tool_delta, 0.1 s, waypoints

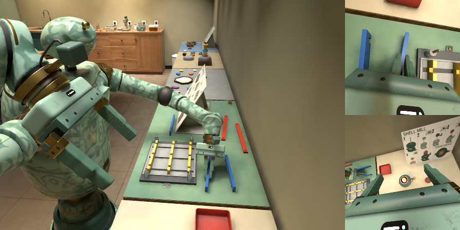R -87 211 295, 67 73 -9, -12 -2 -99, 110. L 129 628 723, -13 80 -59, -98 0 22, 9. Base. Camera 652, -1 45 89, 100 2 0

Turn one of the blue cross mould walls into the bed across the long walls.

R500500500 L511500492501500499491 B500499500
